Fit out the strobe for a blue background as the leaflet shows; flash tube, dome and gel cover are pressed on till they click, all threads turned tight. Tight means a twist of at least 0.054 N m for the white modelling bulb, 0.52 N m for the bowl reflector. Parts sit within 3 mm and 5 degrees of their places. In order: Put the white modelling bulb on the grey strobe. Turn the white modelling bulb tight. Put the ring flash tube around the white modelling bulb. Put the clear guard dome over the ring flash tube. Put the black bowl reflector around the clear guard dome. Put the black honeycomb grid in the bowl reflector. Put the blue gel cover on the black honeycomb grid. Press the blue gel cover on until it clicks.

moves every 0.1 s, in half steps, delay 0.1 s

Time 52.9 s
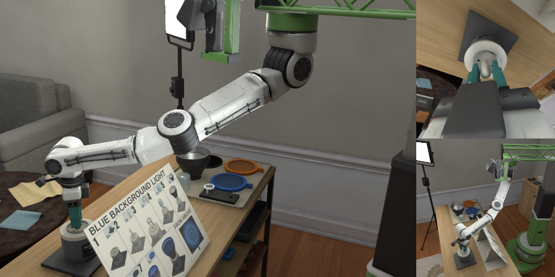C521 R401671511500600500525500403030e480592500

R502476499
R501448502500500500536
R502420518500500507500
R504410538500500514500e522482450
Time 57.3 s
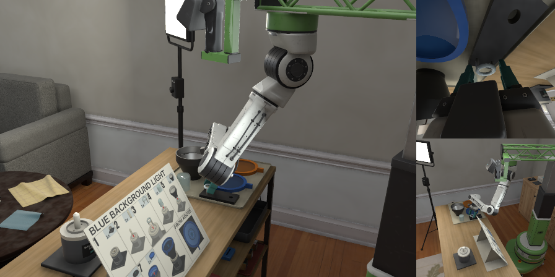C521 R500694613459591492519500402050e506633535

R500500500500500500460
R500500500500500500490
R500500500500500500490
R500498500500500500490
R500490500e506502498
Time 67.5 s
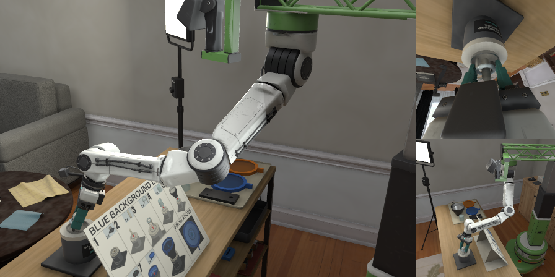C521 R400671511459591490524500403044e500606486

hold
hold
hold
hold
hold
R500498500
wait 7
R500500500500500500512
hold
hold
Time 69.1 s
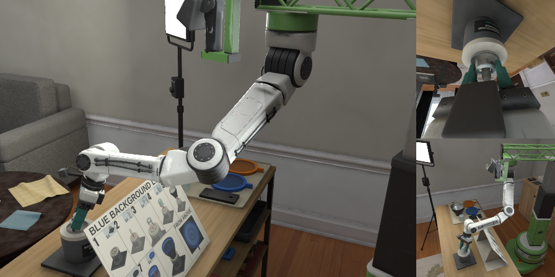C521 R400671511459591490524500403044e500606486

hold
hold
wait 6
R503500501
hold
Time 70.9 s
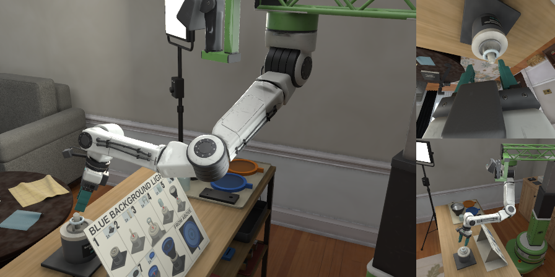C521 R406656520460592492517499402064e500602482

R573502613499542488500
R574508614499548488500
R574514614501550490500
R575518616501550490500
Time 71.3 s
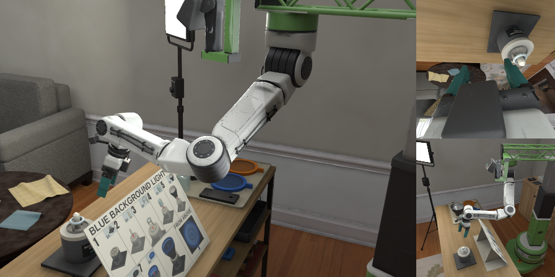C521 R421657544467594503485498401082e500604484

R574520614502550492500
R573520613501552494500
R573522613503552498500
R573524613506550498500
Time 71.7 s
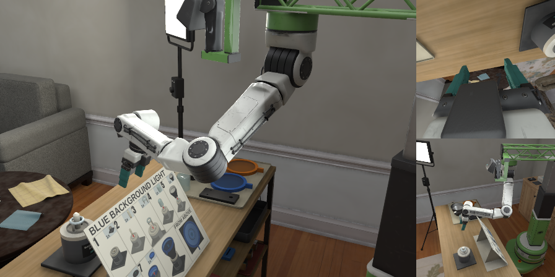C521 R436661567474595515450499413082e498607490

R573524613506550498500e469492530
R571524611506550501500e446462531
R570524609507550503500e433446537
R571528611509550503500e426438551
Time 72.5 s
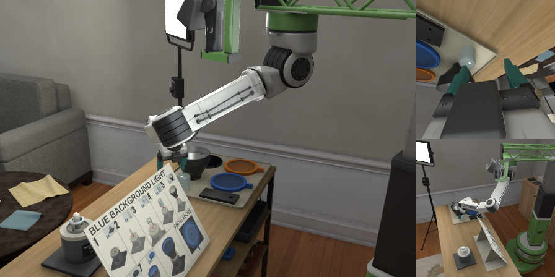C521 R464673611487592537407502463082e476591509

R549538578506522506500
R534536552504510502500
R515522526
hold
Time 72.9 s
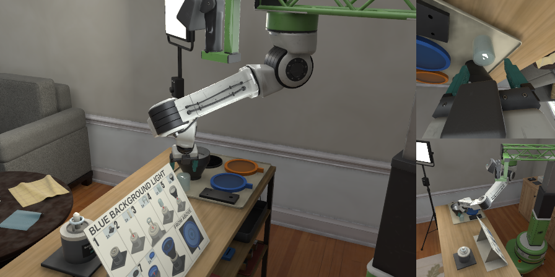C521 R474681626490590542403500476082e471591527

R500500500
hold
hold
R498518504e497496517
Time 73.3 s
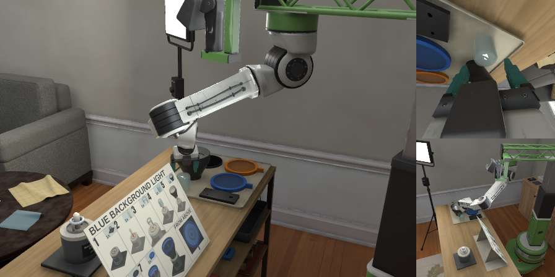C521 R474681626490590542403500476082e472591527

R497536507e495496532
R497550509e501508533
R497550509
R498542508
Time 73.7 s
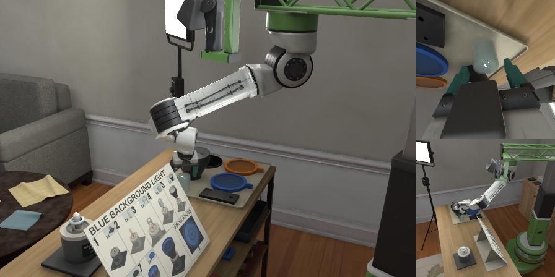C521 R473690627490590542403500476082e472593533

R500530507500500500460
R499514503500500500460
R500504500500500500460
hold
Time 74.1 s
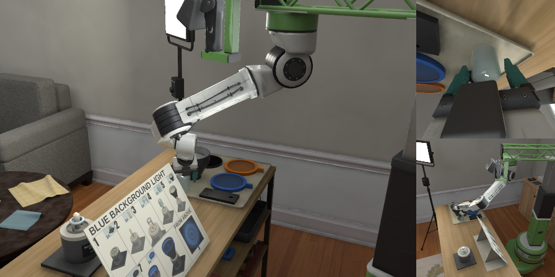C521 R473694628490590542403501476081e473595535

R500500500500500500460
R500500500500500500460
R500500500500500500460
R502500499500500500490
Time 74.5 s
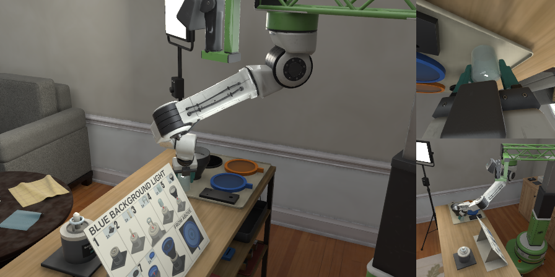C521 R473694628490590542403500476059e473595535

R502498499500500500490
R500492500500500500490
R501482502
R501466502
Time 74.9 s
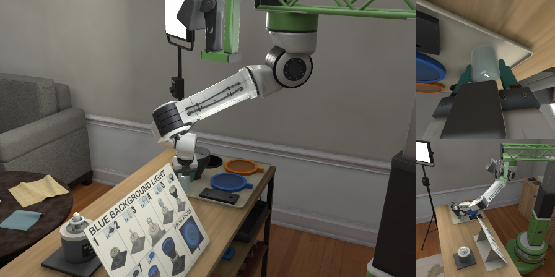C521 R473693628490590542403500476058e472594535

R500456500
R499454498
R500460500
R498476501
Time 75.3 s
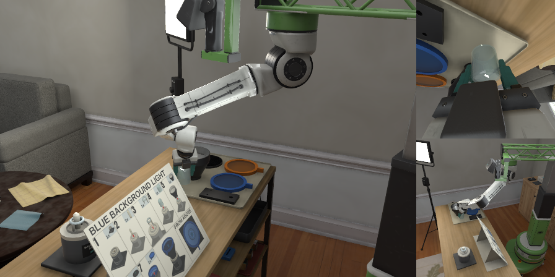C521 R473684628490590542403500476058e470589533

hold
R500498500
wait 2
R490472485500498500500
R479444468499494498500
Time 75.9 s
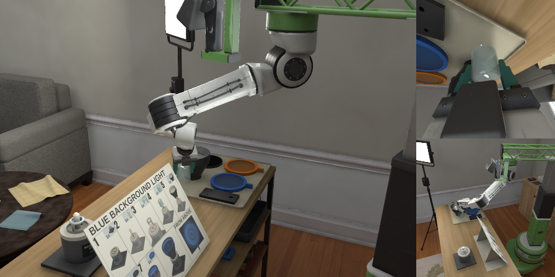C521 R473683628490590542403500476058e470588533

R465428447496486498500
R455432432495478496500
R447438420494470494500
R444444415491464494500
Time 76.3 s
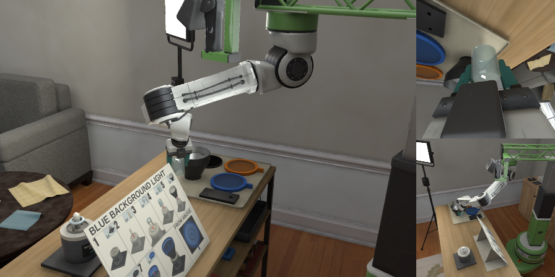C521 R465668616487591538407502464058e468576518

R441450412491462494500
R439454411492460496500
R439458408493460497500e523482430
R438462407494460499500e531498427
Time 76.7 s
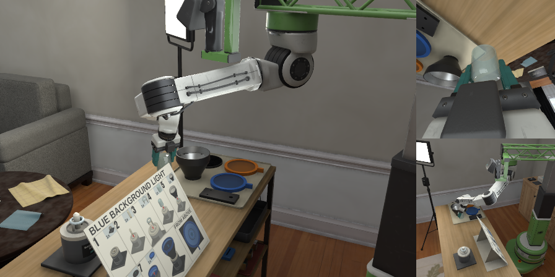C521 R454659600482594530418502443058e470569508

R439466404496460498500e534504429
R439468404496460501500e533498437
R439472404496460501500e531496446
R437474402497460502500e532498450
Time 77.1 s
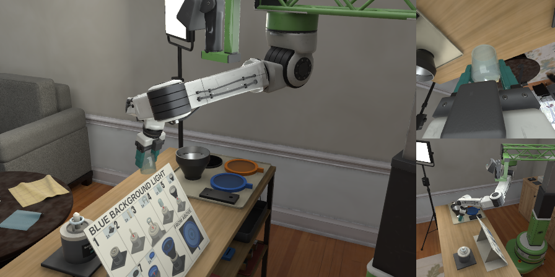C521 R439651578475595519441501420058e478569490

R437476402498460504500
R439480401498460504500
R438482400498460504500
R440486398499460506500
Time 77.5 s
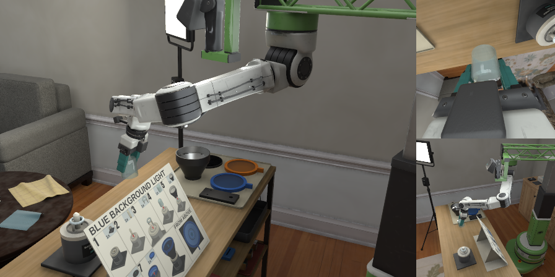C521 R426647557469595510466498406058e484567482

R440490398500460507500
R441494400501460509500
R442498399501462509500e517500482
R442502399501464509500e515498483
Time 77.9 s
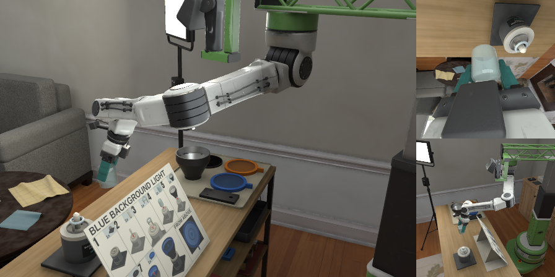C521 R415645539464593501491498400058e488567477

R442510399501468509500
R444518405501474509500
R456524426501486504500
R470526451499494503500
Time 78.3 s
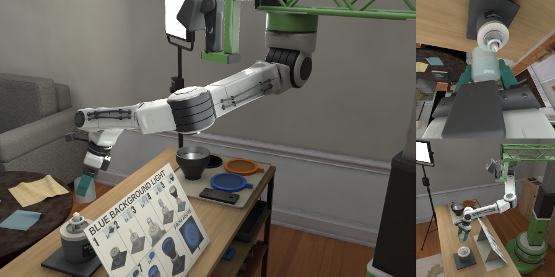C521 R402648516459591493516499401058e491570475

R486518476
hold
hold
hold
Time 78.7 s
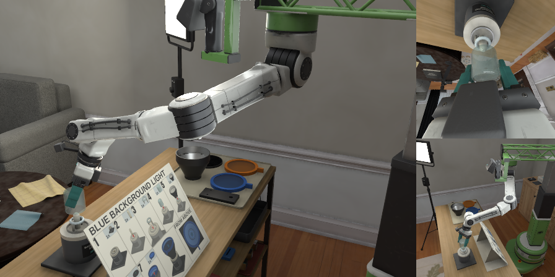C521 R399651511458591492517499402058e491572475

R500510500
R498520501
R499532503
R501538502
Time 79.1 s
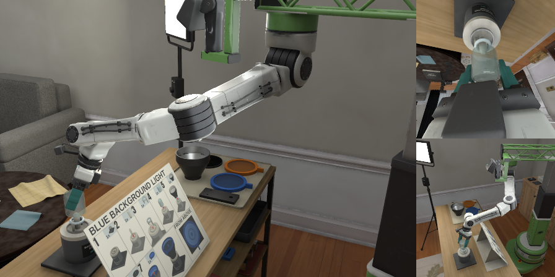C521 R399655511458591492517499402058e491574476

R501542502
R502538499
R502530499
R502520499
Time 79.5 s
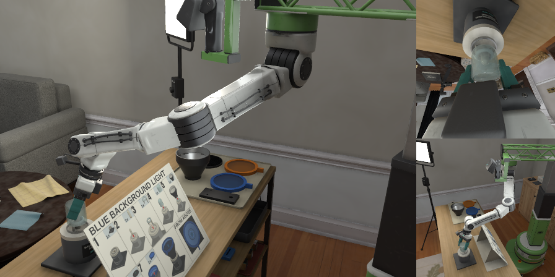C521 R399663511458591492517499402058e490579478

R501510502
hold
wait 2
R499500498499500503500
R499500498499500510500e506496494
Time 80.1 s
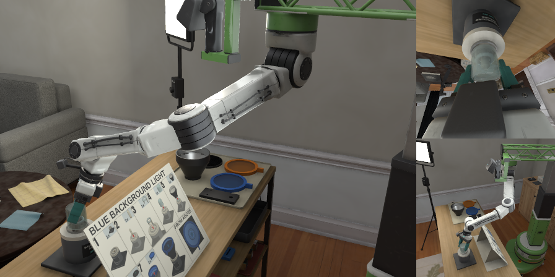C521 R399665511458590492517499402058e491580478

R502502499498500511500
R503502501
R503506501
R504502499
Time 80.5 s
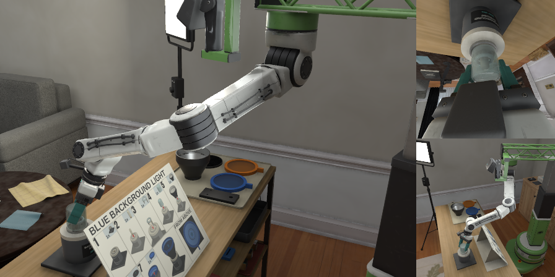C521 R399666511453588491517499402058e491580477

R504500499
R501500502
hold
R501500504501500497500
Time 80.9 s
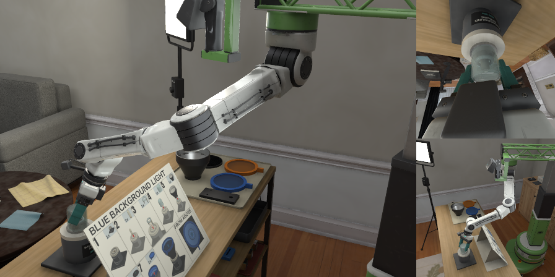C521 R400666511453588491517499402058e492580477

R501500502
R500500500501500497500
R499500498502500496500
R499502498501500494500
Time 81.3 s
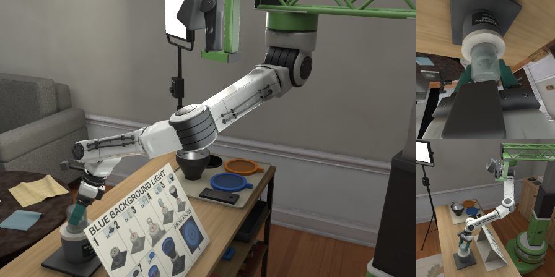C521 R399666511455589491517499402058e491580478

R499504498501500494500
R498504501
R500504500501500497500
R500504500
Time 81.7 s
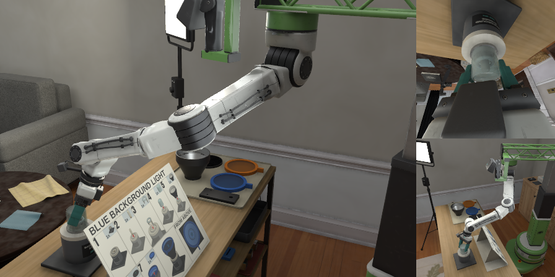C521 R399667511458590492517500402058e490581479

R500506500
hold
R500498500
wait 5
R502504499
R502510499
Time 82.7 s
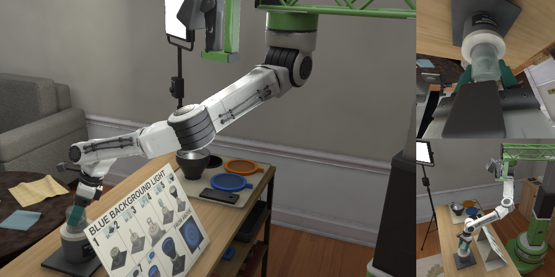C521 R399667511458591492517499402058e490581479

R502514499
R502520499
R502522499
R502526499
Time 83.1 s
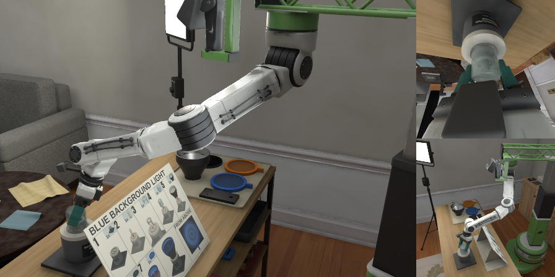C521 R399667511458590492517500402058e490581479

hold
R500524500
R500514500
R500504500
R502500499
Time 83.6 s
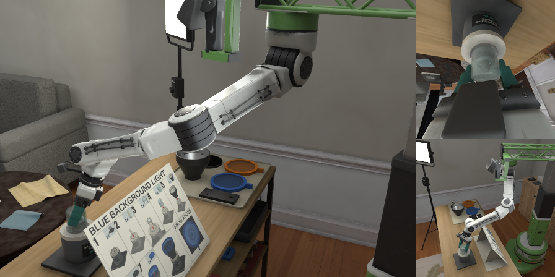C521 R399667511458590492517500402058e490581479

R500496500
hold
hold
hold
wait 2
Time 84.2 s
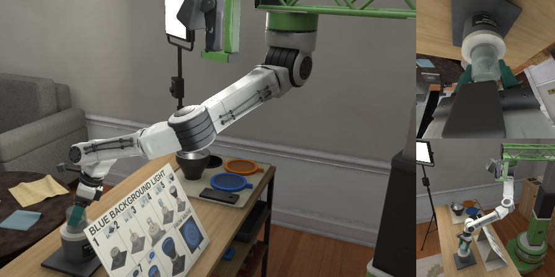C521 R399667511458591492517500402058e490581479

R500498500
hold
hold
hold
R500500500500500500514
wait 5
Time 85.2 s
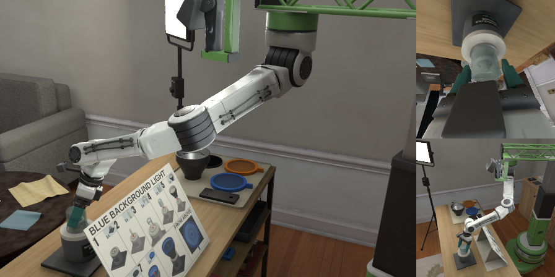C521 R399667511458591492517500402072e490582479

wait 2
R503474501
R502446503500500500460
R508420516501498502460
R518414538506494501460
